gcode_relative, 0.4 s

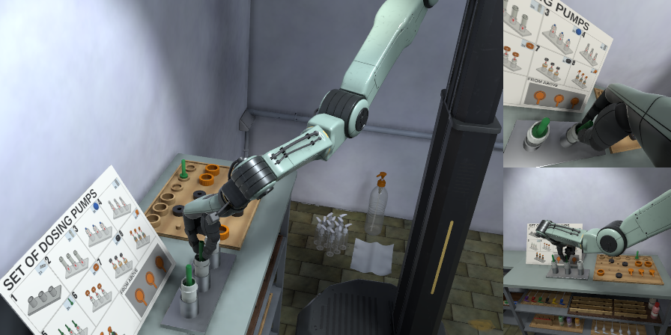R 511 533 123, 2 4 -100, 83 -55 0, 3, tips 19 40 149, 22 70 151, 8 54 76, -14 52 68. Camera 267 1446 883, 13 -86 -50, -98 -17 4

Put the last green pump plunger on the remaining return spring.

G91 G1 X2.8 Y-5.2 Z33.8 A0.0 B0.0 C0.0 S18.6
M100 (thumb) -0.1 -10.9 0.0
M100 (index) -2.1 13.0 -0.2
M100 (middle) 0.1 -0.4 7.5
M100 (ring) 0.0 -2.2 8.0
